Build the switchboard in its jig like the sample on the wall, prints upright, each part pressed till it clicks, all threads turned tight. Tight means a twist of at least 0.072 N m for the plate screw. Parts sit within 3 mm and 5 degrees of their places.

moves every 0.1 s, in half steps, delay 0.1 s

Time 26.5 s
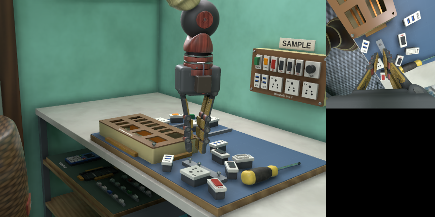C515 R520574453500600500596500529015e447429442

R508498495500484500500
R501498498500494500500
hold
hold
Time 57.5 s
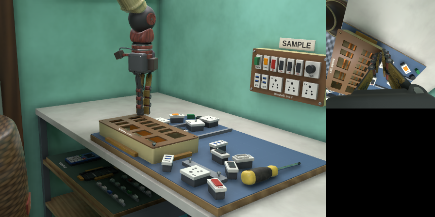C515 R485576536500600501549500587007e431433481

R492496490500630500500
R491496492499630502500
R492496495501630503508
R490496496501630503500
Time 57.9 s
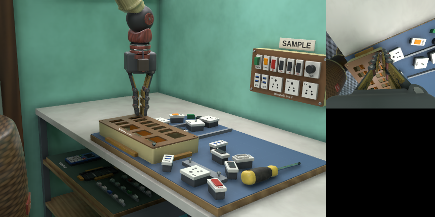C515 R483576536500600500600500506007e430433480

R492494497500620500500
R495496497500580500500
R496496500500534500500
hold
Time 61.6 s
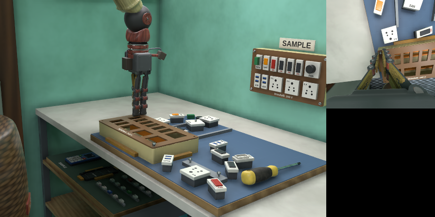C515 R482576536500600500551500414008e429432481

hold
hold
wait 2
R498496499500550500500
R497496501500598500500
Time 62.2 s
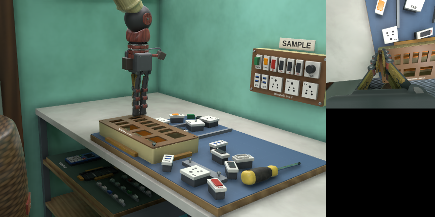C515 R482576536499600500552501415008e429433481

R498496503500626500500
R500496504500628500500
R501496503500630500500
R503496502502630501500
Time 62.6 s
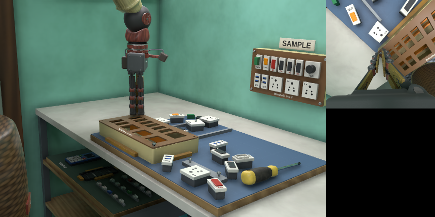C515 R481576538500600500469500405008e429433482

R504496500502630501500
R506496499502628501500
R507496497500628500500
R507496497499628502500
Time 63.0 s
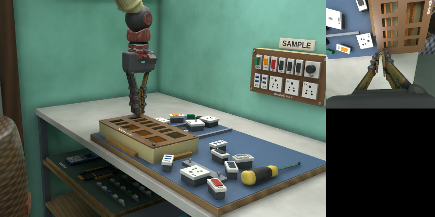C515 R483576539500600501407500464008e430433482

R506496494499630502500
R507496493500630500500
R505496492500628500500
R505496489500628500500
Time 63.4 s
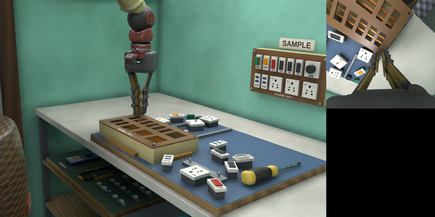C515 R484576539500600500409500540008e431434482

R503496488502630501500
R501496487500630500500
R500496488499628502500
R499496487499628502500
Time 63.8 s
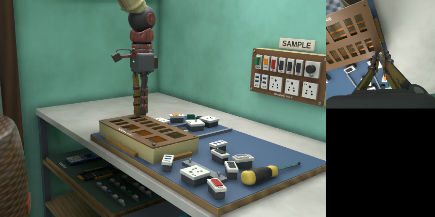C515 R485576538500600501485499599008e431433481

R496496488501628503500
R495496490500628500500
R493496489499628502500
R492496490499628502500
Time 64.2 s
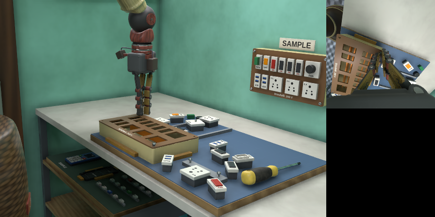C515 R485576536500600501558499582008e431433481

R491496492499630502500
R492496495500630500507
R490496496500628500500
R492496497502620501500
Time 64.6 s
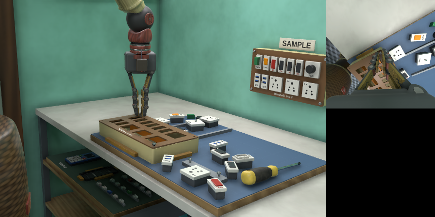C515 R483576535500600500600500506008e430433480

R495496497501580503500
R497496498
R498498499500506500500
hold
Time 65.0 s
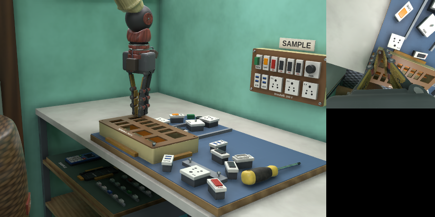C515 R483575535500600501587501451015e430432480

hold
R497496498
hold
Re510500514
hold
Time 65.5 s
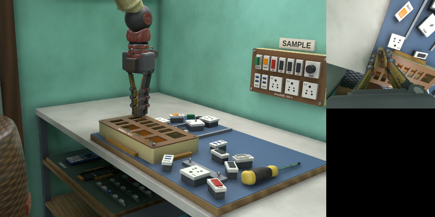C515 R482575535500600500587500451015e429432480

hold
R502496497500454500500
R505496496498408499500
R507496497499384497500
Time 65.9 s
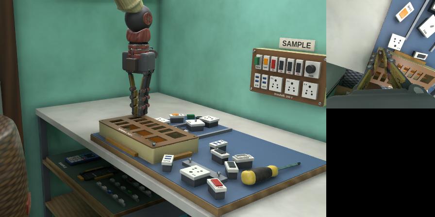C515 R482575535500600500592500460015e430432481

R504496498501382498500
R503496499500382500500
R504496500498382499500
R505496503499382497500
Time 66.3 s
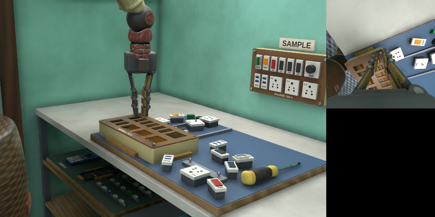C515 R484575535500600500592500539015e431432481

R502496504501382498500
R502496504500382500500
R501496503498380499500
R500498504498380499500
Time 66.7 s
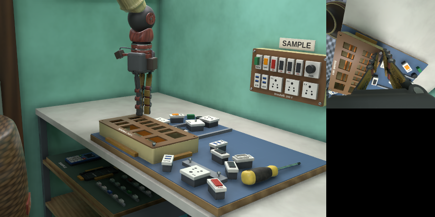C515 R485575536500600500534500594015e431433481

R497498505501382498500
R495496504501382498500
R496496502501382498500
R493496503498382499500
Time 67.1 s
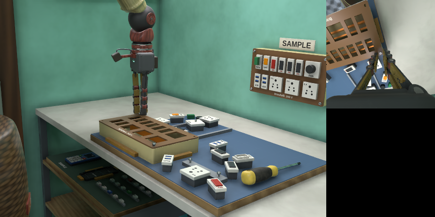C515 R485575538500600501453500588015e431433482

R493498503498382499500
R493496500498382499500
R492496497501382498500
R490496496501382498500
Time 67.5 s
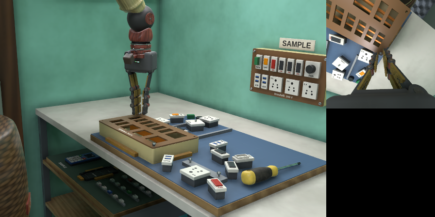C515 R484575539500600500401500516015e430433482

R490496496501382498500
R493496496498382499500
R494496494498382499500
R494496494498382499500
